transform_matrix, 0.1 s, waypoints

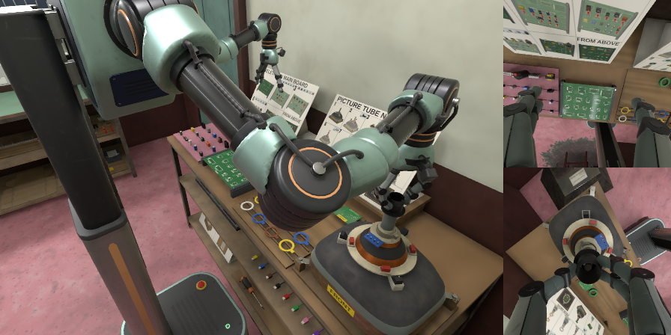R 433 -494 332, 0 0 -100, -83 55 0, 25, tips 0 -21 145, 12 22 146, -12 22 146. L 657 236 360, 0 0 -100, 0 -100 0, 126, tips 0 75 145, 12 -74 147, -12 -74 147. Base. Camera -95 -718 760, 46 69 -56, 81 -58 -4
right matrix: -0.550 -0.835 0.003 0.433 -0.835 0.550 0.001 -0.494 -0.002 -0.002 -1.000 0.332; gripper: 0.025; thumb: 0.000 -0.021 0.145; index: 0.012 0.022 0.146; middle: -0.012 0.022 0.146
left matrix: 1.000 0.000 -0.002 0.657 0.000 -1.000 0.002 0.236 -0.002 -0.002 -1.000 0.360; gripper: 0.126; thumb: 0.000 0.075 0.145; index: 0.012 -0.074 0.147; middle: -0.012 -0.074 0.147
base: 0.000 0.000 0.000

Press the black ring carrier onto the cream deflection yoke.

right matrix: -0.551 -0.834 0.008 0.433 -0.834 0.551 0.000 -0.493 -0.004 -0.007 -1.000 0.329; gripper: 0.011; thumb: 0.000 0.005 0.133; index: 0.012 0.002 0.139; middle: -0.012 0.003 0.139
left matrix: 1.000 0.000 -0.001 0.657 0.000 -1.000 0.001 0.237 -0.001 -0.001 -1.000 0.360
